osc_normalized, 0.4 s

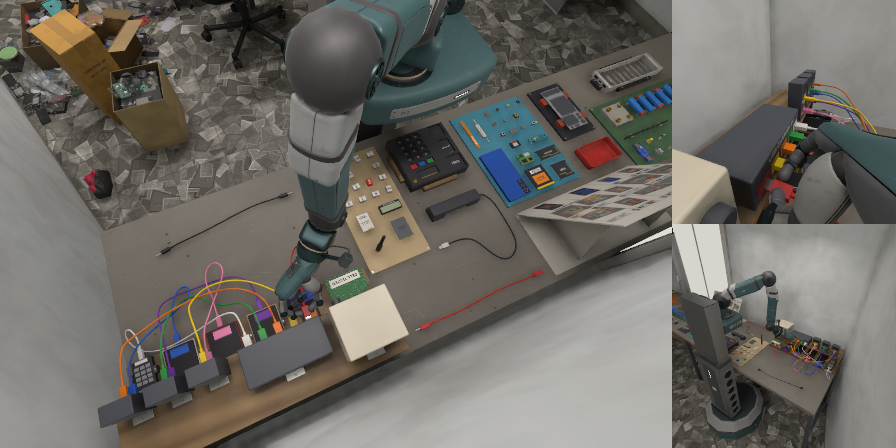R 410 -356 918, 63 0 -77, 1 -100 0, 5, tips 18 29 109, 19 55 110, 7 45 63. Base. Camera 520 -355 1690, -33 18 -93, 40 92 3

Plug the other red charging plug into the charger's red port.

[0.000, 0.000, -0.002, 0.000, 0.000, 0.000, 1.00, -0.003, -0.003, -0.007, 0.000, 0.000, 0.000, 0.000, 0.000, 0.000, 0.000, 0.000, 0.000]
